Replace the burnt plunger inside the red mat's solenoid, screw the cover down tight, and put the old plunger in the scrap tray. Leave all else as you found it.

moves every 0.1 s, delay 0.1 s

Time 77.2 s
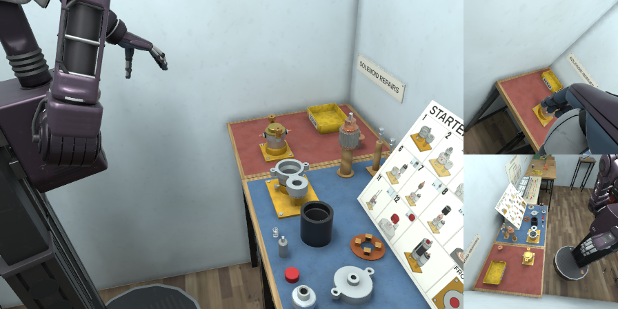C534 R432579481500600500587500550081t513490603i518589604m503590605r489590602l476588586e442508414

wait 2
Ri501500500r500491501l500498501
Rm501500500r500464495l502480506
Ri502500500m502500500r502447472l505455497
Rr502458456l506449473
Rr502482464l503469461
Rl502491469
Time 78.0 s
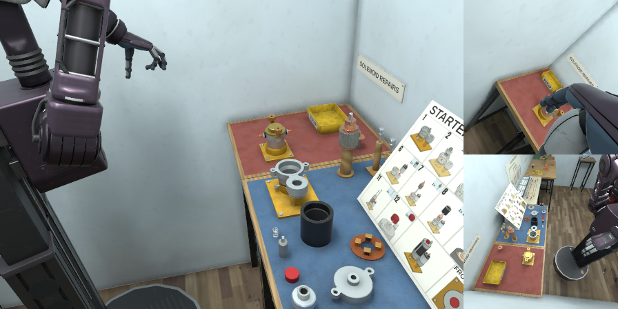C534 R433579481500600500587500550081t513490603i520589604m505590605r491536576l481541582e442508414

Rl500500489
Rr500500496l501500496
R500497500r500500498
R500490500r500500498e500491500
R499483500r500500499e500482501
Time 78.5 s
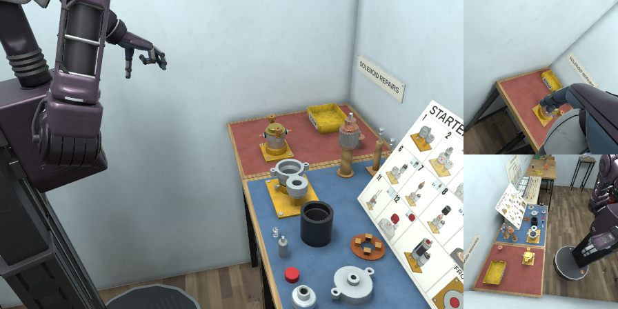C534 R433579480500600500587500550081t513489603i520589604m505590605r491533557l482532551e443508414

R499479501l500501499e499477502
R499484501e499482501
R500491501e500490501
hold
hold
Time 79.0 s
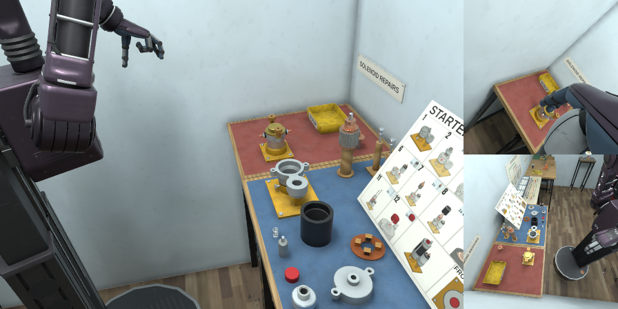C534 R432571481500600500587500550081t513489603i520589604m505590605r492533556l482533550e442500414

hold
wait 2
R499500500500501501500
R500500499501502504500
R501501498501505508500
R502503496502509513500
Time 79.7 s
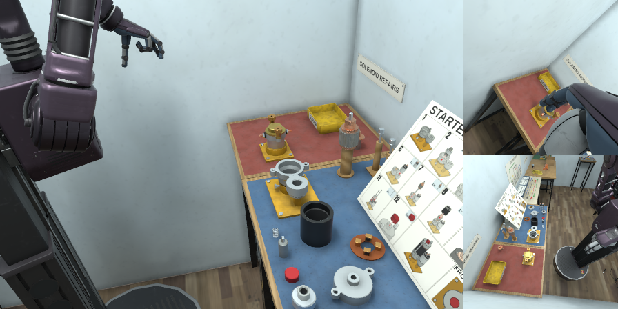C534 R432571480498600500587501549081t513489603i520589604m505590605r492533556l482533550e443500414

R502504495502512519500
R503504494502516524500e535514491
R504503493501519529500e542520489
R506504492500523533500e545525485
R508504491499527537500e547530482
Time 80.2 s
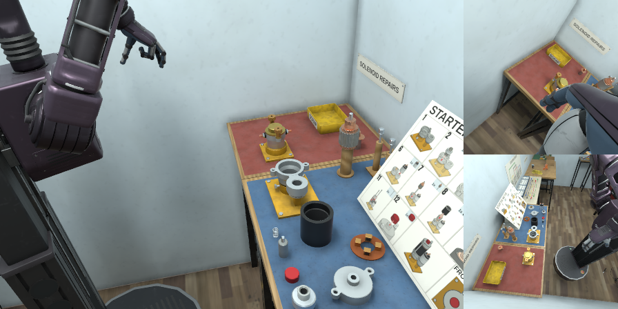C534 R433572478466594508591531529081t513489603i520589604m505590605r492533556l482533550e457505410

R510504490497531541500e549537478
R513504489495534544500e549543474
R517505488492537547500e547550469
R523507487488539550500e544558464
R528509485484540553500e537563459
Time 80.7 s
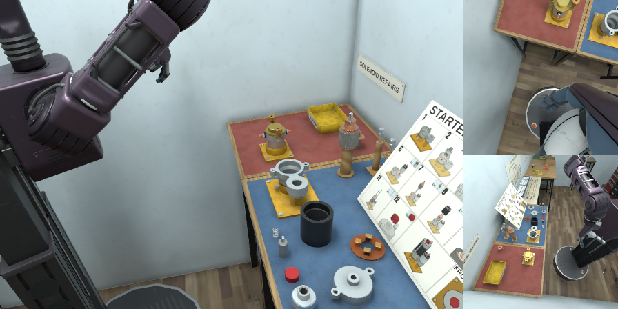C534 R437573474423553536550585484081t513489603i520589604m505590605r492533556l482533550e480524398

R534512483480541556500e528565454
R539517480476542558500e519568448
R544523476473542560500e508567443
R548529470471541562500e497565439
R550536463470540563500e485558437
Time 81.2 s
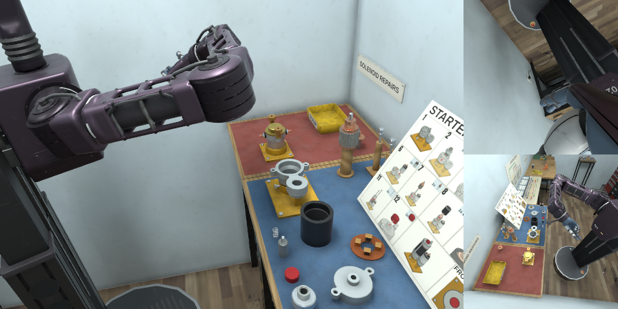C534 R456579466443502582440567456081t513489603i520589604m505590605r492533556l482533550e493557374

R552544455470539566500e474549433
R550550446470538566500e465535434
R546554436472537565500e457524436
R540557426473537566500
R534555417476538563500
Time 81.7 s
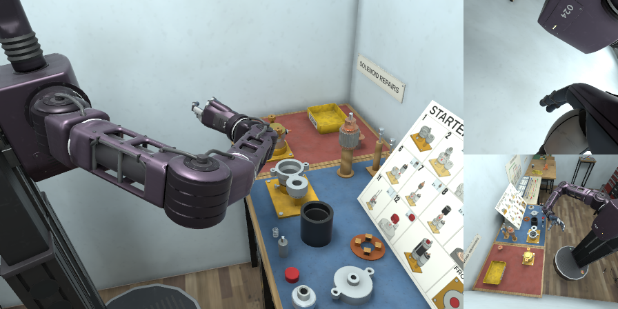C534 R483601442500519598410456508081t513489603i520589604m505590605r492533556l482533550e479578342

R527552409478538561500
R519546403480539557500
R511537401483539551500
R506527400485539546500e461455480
R501516401486538540500e472447491
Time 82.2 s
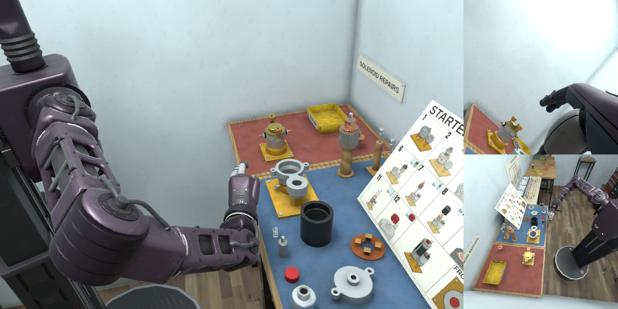C534 R496627396516563576510423563081t513489603i520589604m505590605r492533556l482533550e454569319

R496506404485536533500e477443499
R491497412483532525500e480445505
R486490421481526519500e484447511
R483486433479519514500e489451516
R481484445478512510500e492457518
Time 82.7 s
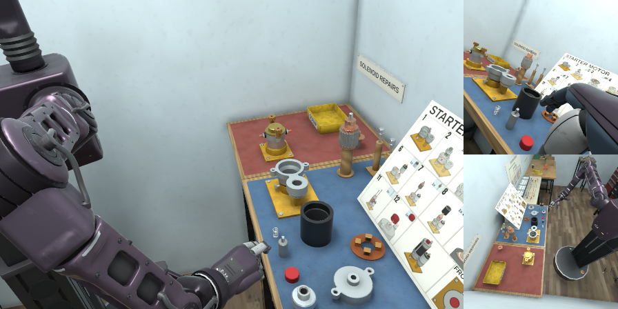C534 R493630348512588547578463550081t513489603i520589604m505590605r492533556l482533550e442542319

R481483456478506507500e494462519
R482483465479502506500
R483484472482499505500
R486486478485499504500
R490489485488499503500
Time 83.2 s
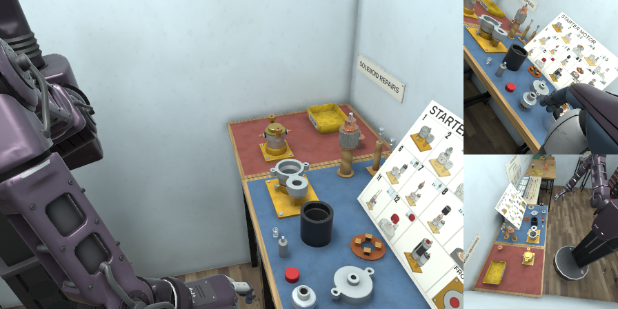C534 R484622325504599512587491548081t513489603i520589604m505590605r492533556l482533550e439524328

R494492491492499503500
R497495496496499502500
hold
hold
hold
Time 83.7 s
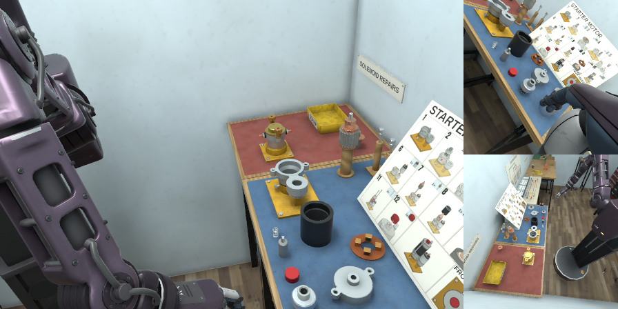C534 R480619319500600500587500550081t513489603i520589604m505590605r492533556l482533550e439519332

hold
hold
R500500503
hold
hold
R500499502
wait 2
B500500501
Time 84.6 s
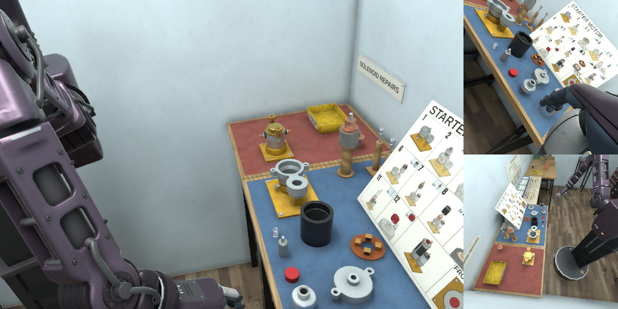C534 R480619320500600500587500550081t513489603i520589604m505590605r492533556l482533550e438519332

B501499506
B502499513
B502498522
B503497530
B504496538
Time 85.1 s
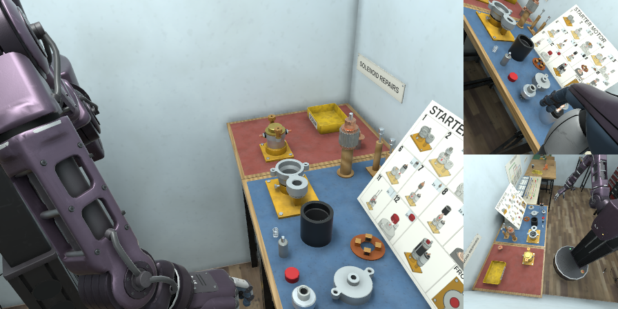C534 R485619324500600500584500554081t513489603i520589604m505590605r492533556l482533550e442519334

B505495545
B506495552
B507494559
B508494564
B508493570
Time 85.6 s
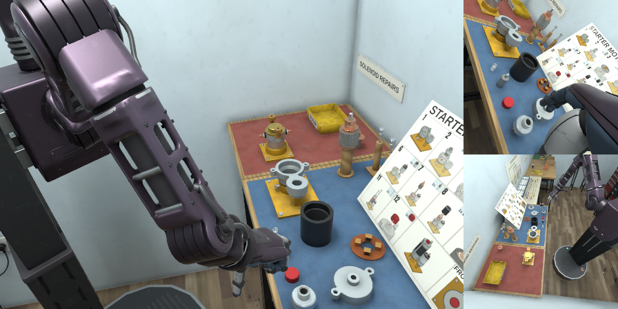C534 R504619343500600500573500568081t513489603i520589604m505590605r492533556l482533550e458519344

B508493574
B509492579
B510492583
B510492585
B510492587
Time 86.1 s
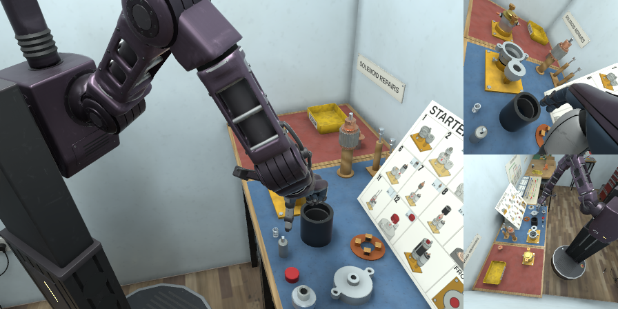C534 R524619379500600500552500586081t513489603i520589604m505590605r492533556l482533550e480519367

B510491587
B510491587
B510491587
B510492586
B510492583
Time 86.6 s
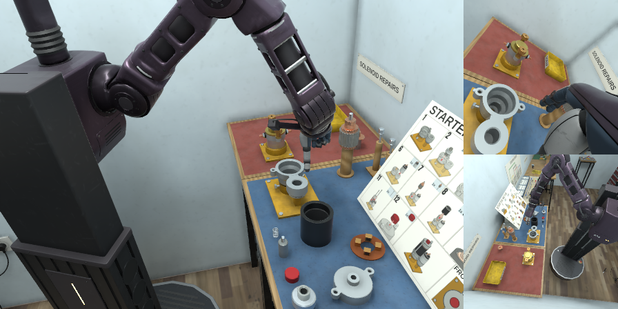C534 R535619424499600500522500597081t513489603i520589604m505590605r492533556l482533550e497519399

B510492580
B509492577
B508493573
B508494568
B507494561
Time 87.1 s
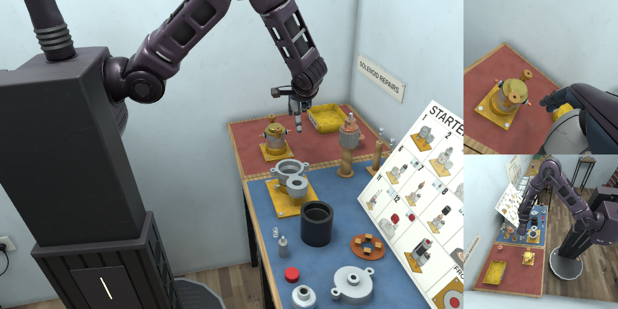C534 R532619466499600500495500600081t513489603i520589604m505590605r492533556l482533550e502519431

B507494557
B506495550
B505496542
B504496535
B503497527
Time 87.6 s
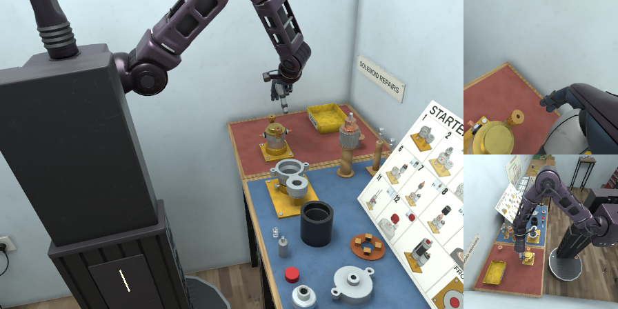C534 R524619492500600500476500597081t513489603i520589604m505590605r492533556l482533550e501519454

B502498519
B501499511
hold
hold
hold
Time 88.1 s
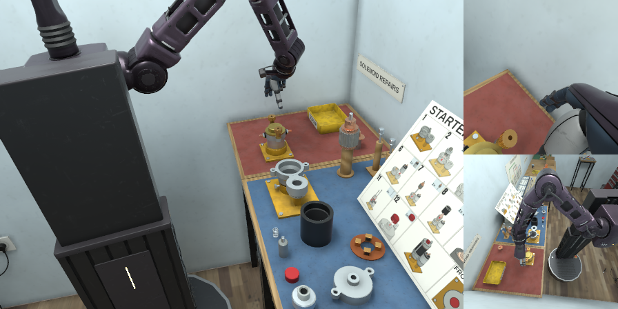C534 R521619499500600500472500596081t513489603i520589604m505590605r492533556l482533550e500519461

Rt500505501i500492501m500495500
R498501500
R497502500t500505501i500494500m500495500
R497503500t500506500i500495500m500495500
R497504500t500506500i500495500m500495500
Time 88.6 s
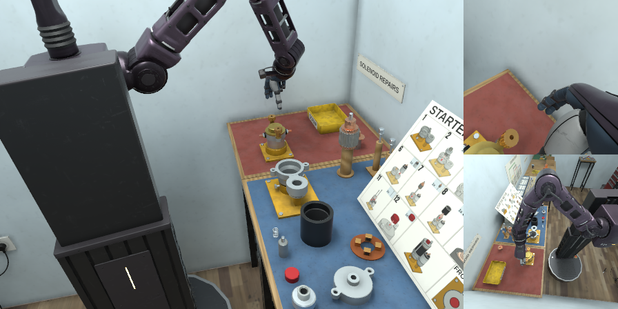C534 R521619498500600500472500596075t513495604i520580605m505584605r492533556l482533550e500519460

R496506500t500505500i500494500m500495500
R496507500t500505500i500495500m500495500
R496507500t500505500i500495500m500495500
R496508500t500505500i500495500m500495500
R496508500t500505500i500495500m500495500
